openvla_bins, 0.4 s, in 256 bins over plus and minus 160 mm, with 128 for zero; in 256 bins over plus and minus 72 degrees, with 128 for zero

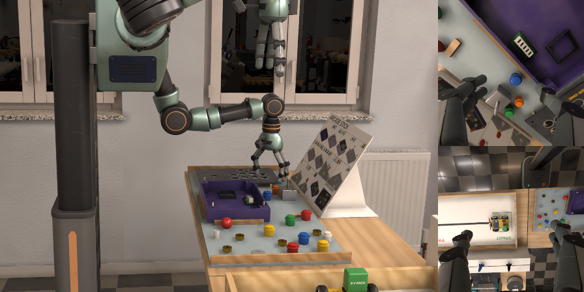R 107 -164 1195, -3 97 23, -13 -23 96, 126, tips 0 -75 146, 12 74 147, -12 74 147. L 166 95 1957, -3 97 23, -77 -17 62, 81, tips 0 50 146, 12 -48 147, -12 -48 146. Base. Camera 649, 2 -97 -23

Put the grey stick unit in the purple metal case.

128 128 128 128 128 128 255 128 128 128 128 128 128 128 128 128 171 117 149 129 63 112 166 128 128 128 128 128 128 128 128 128 128 128 128
